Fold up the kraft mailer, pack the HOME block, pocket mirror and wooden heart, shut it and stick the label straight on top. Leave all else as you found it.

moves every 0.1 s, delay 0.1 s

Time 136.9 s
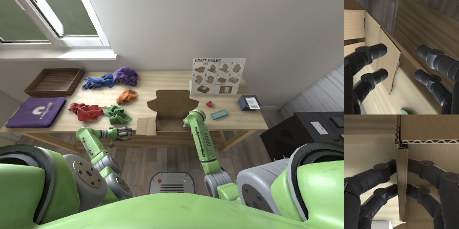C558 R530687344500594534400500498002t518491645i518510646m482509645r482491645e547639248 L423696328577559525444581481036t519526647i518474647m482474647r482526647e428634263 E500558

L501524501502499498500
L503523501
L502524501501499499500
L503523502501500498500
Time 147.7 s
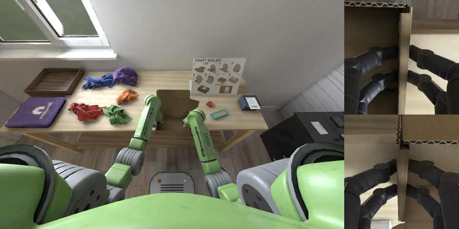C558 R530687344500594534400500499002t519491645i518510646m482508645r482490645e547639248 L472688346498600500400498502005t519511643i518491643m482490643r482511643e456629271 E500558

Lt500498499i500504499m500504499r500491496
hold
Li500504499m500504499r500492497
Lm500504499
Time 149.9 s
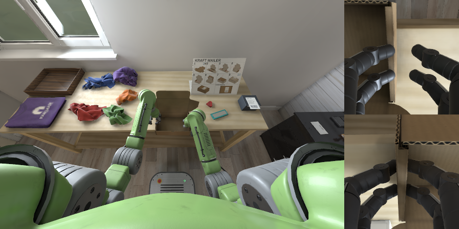C558 R530687344500594534400500498003t518491645i518510646m482509645r482490645e547639249 L468678346501600500400501503019t519519646i518484645m482484644r482519646e454626272 E500558

Li500494503m500494503
Lm500493503
Li500493504m500492504
Li500492504
L499508499i500491504m500491504
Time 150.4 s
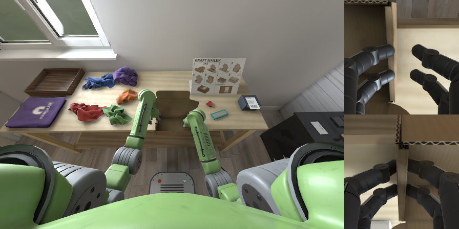C558 R530687345500594534400500498003t518491645i518510646m482509645r482490645e547639249 L468678347501600500400501503020t519520646i518483645m482483645r482520647e454626272 E500558

L500504499m500491504
L501499499i500491504m500491504
L502494499m500491503
L503492498i500493502
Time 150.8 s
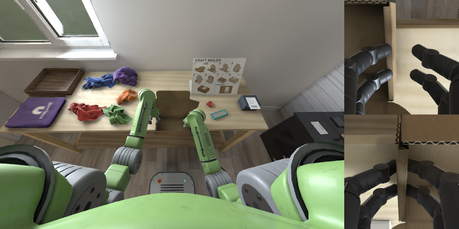C558 R531687344500594534400500498002t518491645i518510645m482509645r482490645e548639248 L468677346501600500400501502026t519520646i518478648m482478648r482520647e455625271 E500558

L502496499i500502499m500501499
L501503499i500505498m500505498
L500508499i500505498
L500508499
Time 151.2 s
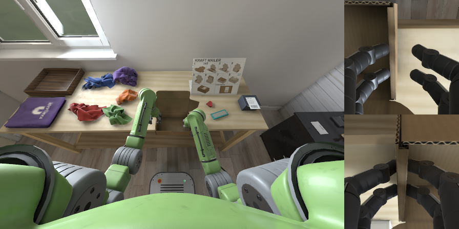C558 R530687344500594534400500498003t518491645i518510645m482509645r482490645e547639248 L468676346500600499400500502026t519520646i518478648m482477648r482520647e455625271 E500558

L500508500m500502499
L500508499
Li500501500
L499505499
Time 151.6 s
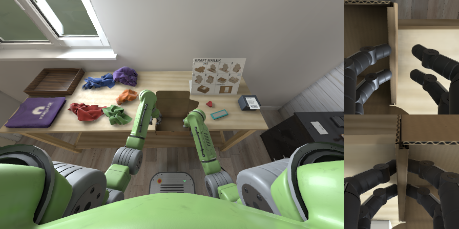C558 R530687344500594534400500498003t518491645i518510646m482509645r482490645e547639248 L468679346501600500400501502024t519520646i518479646m482479646r482520647e454626271 E500558

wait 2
Li500502500m500502501
hold
L499502499i500503500
L501499498500499501500m500503500
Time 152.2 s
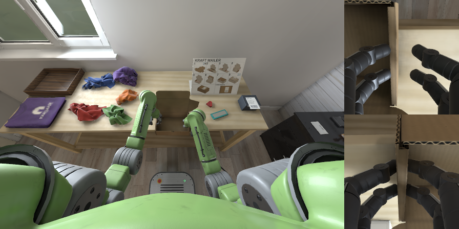C558 R530687344500594534400500498003t518491645i518510646m482509645r482490645e547639248 L469679346501600500400501502025t519520646i518478647m482478647r482520647e454626271 E500558

L504495498m500504499
L503492499i500503499
L500491500500499500500m500501499
L496493499i500499500m500499500
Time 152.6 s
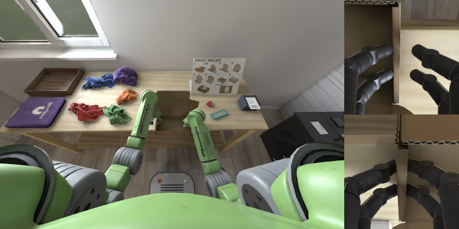C558 R531687344500594534400500498003t518491645i518510645m482509645r482490645e548639248 L470677346500600500400500502023t519520646i518481647m482481647r482520647e455625271 E500558

L494494499
hold
L498499500m500499500
hold
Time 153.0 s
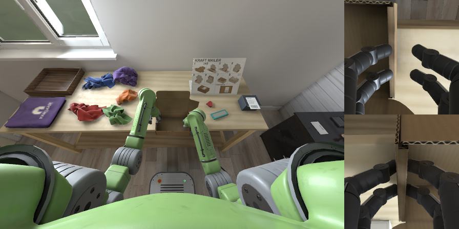C558 R531687344500594534400500498003t518491645i518510645m482509645r482490645e548639248 L468675346500600500400500500023t519520646i518480646m482481646r482520647e455624271 E500558

hold
L499500499t500503500i500497500m500497500r500503500
L498500499t500509500i500491500m500491500r500509500
L497500499t500510500i500490500m500490500r500510500
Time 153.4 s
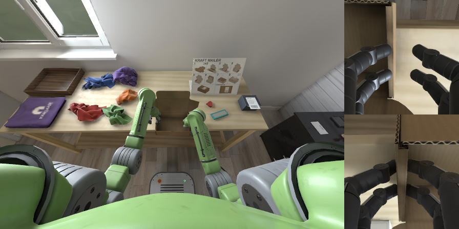C558 R530687344500594534400500498003t518491645i518510645m482509645r482490645e548639248 L467675346500600499400500501026t519521646i518479647m482479646r482521647e454624271 E500558

L497499499
L497499500
L497499500i500499500
L497500500
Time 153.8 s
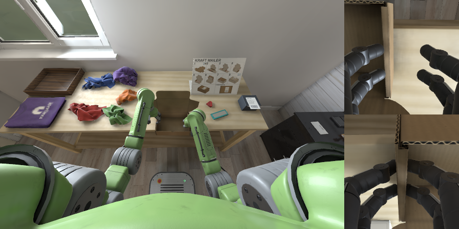C558 R530687344500594534400500498003t518491645i518510645m482509645r482490645e548639248 L466675346500600500400500501044t519530646i518470647m482470647r482530647e454625271 E500558

L497501499
Rt501528483m500459468 L499503499
L500507499
L500509500
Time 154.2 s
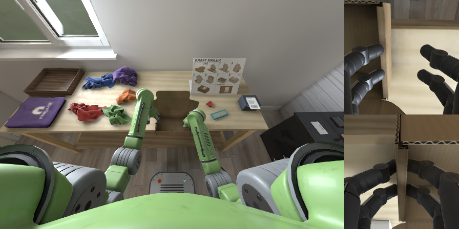C558 R531687344500594534400500498002t519491645i518510645m482509645r482490645e548639248 L465676346500600499400500501044t519530646i518470647m482470647r482530647e454625271 E500558

L500509500
L500511499
L499513498
L499513498
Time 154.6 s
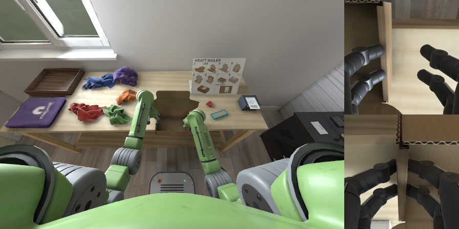C558 R530687345500594534400500498003t519491645i518510646m482509645r482490645e547639249 L465678347501600500400501501043t519530646i518471645m482471645r482530647e453626271 E500558

Li500498502m500499502
Lm500498502
Li500497503
Lm500497503
hold
L498511498i500496503
L498505498
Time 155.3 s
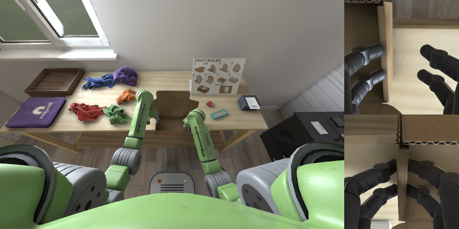C558 R530687345500594534400500498003t519491645i518510646m482509645r482490645e547639249 L465678347502600501400502501042t519530646i518472646m482471646r482530647e453626271 E500558

L499499498i500496503m500497502
L500493498i500496502
L500488498i500497501m500498501
L501489500i500501499m500500499
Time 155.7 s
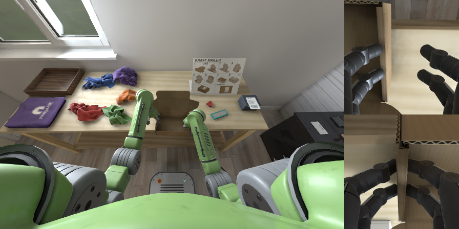C558 R531687344500594534400500498002t519491645i518510645m482509645r482490645e548639248 L465677345501600499400501501046t519530646i518468649m482469648r482530647e454625270 E500558

Li500502498m500502499
Li500503498
L500500499m500501499
Lt500498500i500504500m500504499r500497500
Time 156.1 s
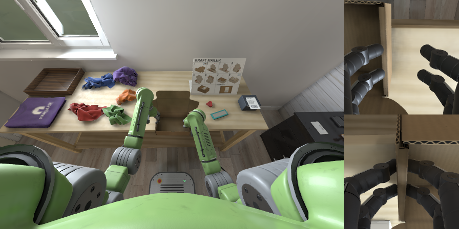C558 R530687344500594534400500498002t519491645i518510645m482509645r482490645e548639248 L465674346500600500400500501044t519530646i518470647m482470647r482530647e454624271 E500558

L500498500500500498500t500495500i500505500m500506499r500495500
L501496502500500495500i500505500m500505500r500495500
L501495502500500494500t500496500i500505500m500505500r500495500
R501503501 L498494501500500493500t500504500i500496500m500496500r500504500
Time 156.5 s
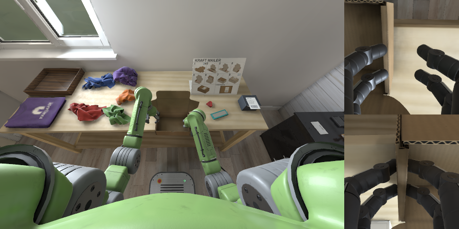C558 R530687344500594534400500498002t519491645i518510645m482509645r482490645e548639248 L465673346505600499400505501035t519526646i518475647m482475646r482526647e453624271 E500558

R501501508 L485489494500500489500
R501499516 L472483487500500485500
R500499522 L465481483500500483500
R499499524 L466482484500500484500m500499500
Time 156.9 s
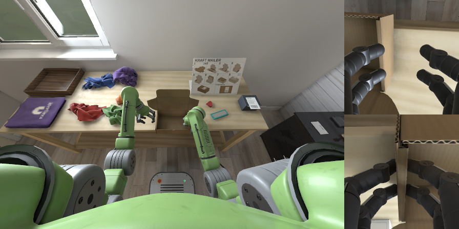C558 R531687348500594534400500498003t519491645i518510646m482509645r482490645e547638251 L458668343522597500403522501043t519530646i518471647m482471646r482530647e449622268 E500558

R500499525501499500500 L479489489500500489500
R501499525 L493496495
R501499526 L500499499
R501499526
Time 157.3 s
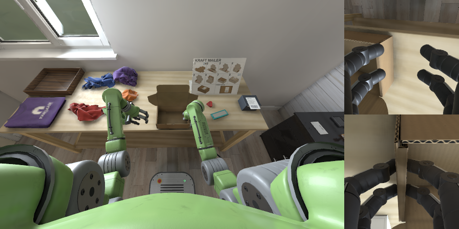C558 R531686360500594534400501497003t519491646i518510646m482509645r482490645e546637262 L451664339535594500406535501044t519530646i518470647m482471646r482530647e445620265 E500558

R500499525
R500499523
R500499514
hold
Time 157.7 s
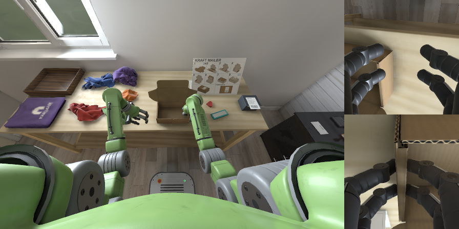C558 R531686370500594534400501497003t519491646i518510646m482509645r482490645e544635272 L451664339535594500406535501044t519530646i518470647m482471646r482530647e445619265 E500558

hold
hold
hold
Rt499522488i500466479m500467478r500535477
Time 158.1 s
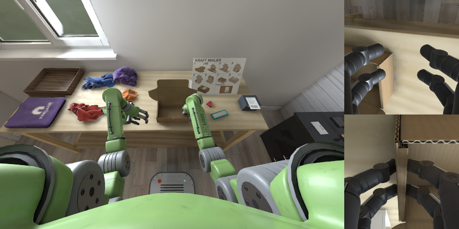C558 R531686370500594534400501497003t519491646i518510646m482509645r482490645e544634273 L451664339535594500406535501044t519530646i518470647m482471646r482530647e445619265 E500558

R500499499500501500500t500508497i500487495m500487494r500513494
R500498499500502500500t500499500i500500501m500500501r500500501
R500496499500502500500i500501500m500501500r500499500
R500486499497502500500t500499499i500501499m500501499r500499499
R501475498494501500500t500499499i500502499m500501499r500499499
